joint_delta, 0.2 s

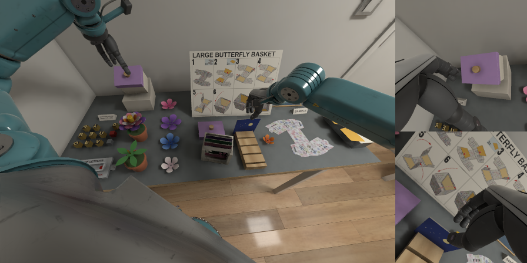R joints 95 13 -89 83 -118 60 -138, 578 46 143, 0 0 -100, 83 56 0, 21, tips 15 29 124, 21 64 125, 5 65 125. L joints 81 87 -46 118 64 -113 97, 409 508 285, 12 -9 -99, -22 -97 6, 96, tips 15 12 123, 21 -106 124, 4 -106 125. Torso joints 263. Base. Camera 150 38 510, 52 31 -79, 51 -86 0

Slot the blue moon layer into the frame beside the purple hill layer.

R488500494490493485491499t501499500i500500500m500500500 B500500500
